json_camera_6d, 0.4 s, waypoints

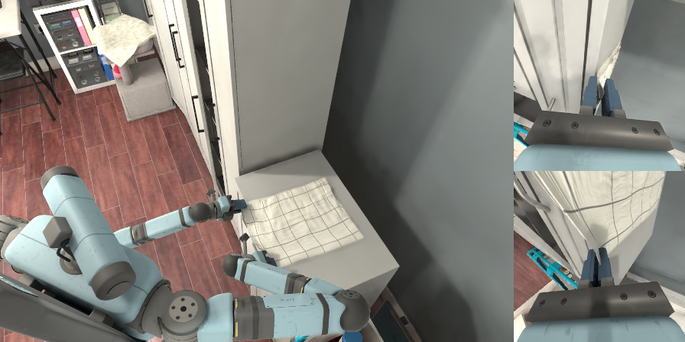R 51 330 1342, 72 14 68, 58 -67 -48, 3. L -58 137 1494, 88 -10 46, 28 -68 -68, 12. Camera 2162, -1 -61 -79
{"right": {"position": [0.051, 0.330, 1.342], "rotation": [-0.381, -0.733, 0.563, 0.575, -0.665, -0.476], "gripper": 0.003}, "left": {"position": [-0.058, 0.137, 1.494], "rotation": [-0.383, -0.728, 0.569, 0.275, -0.677, -0.682], "gripper": 0.012}}

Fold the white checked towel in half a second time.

{"right": {"position": [0.051, 0.332, 1.345], "rotation": [-0.380, -0.730, 0.567, 0.584, -0.665, -0.465], "gripper": 0.000}, "left": {"position": [-0.059, 0.137, 1.499], "rotation": [-0.383, -0.730, 0.566, 0.275, -0.675, -0.684], "gripper": 0.000}}
